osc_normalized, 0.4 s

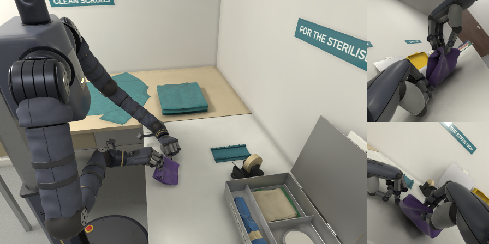R 335 -68 919, 62 -5 -79, 78 -7 62, 4, tips 15 39 123, 21 58 125, 4 59 125, -13 54 122, -28 56 109. L 404 -13 863, 11 -76 -64, -10 63 -77, 0, tips 21 -45 80, 17 -47 124, 6 -44 74, -10 -40 66, -22 -39 60. Base. Camera 236 -794 1611, 23 80 -56, 96 -28 -1

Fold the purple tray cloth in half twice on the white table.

[-0.095, 0.013, -0.051, -0.003, -0.078, -0.001, 1.00, 0.000, 0.000, 0.000, 0.000, 0.000, 0.000, 0.000, 0.000, 0.000, 0.000, 0.000, 0.000, 0.000, 0.000, 0.000, 0.012, 0.012, 0.000, 0.000, 0.000, 0.000, 1.00, 0.000, 0.000, 0.000, 0.000, 0.000, 0.000, 0.000, 0.000, 0.000, 0.000, 0.000, 0.000, 0.000, 0.000, 0.000, 0.000, 0.000, 0.000]
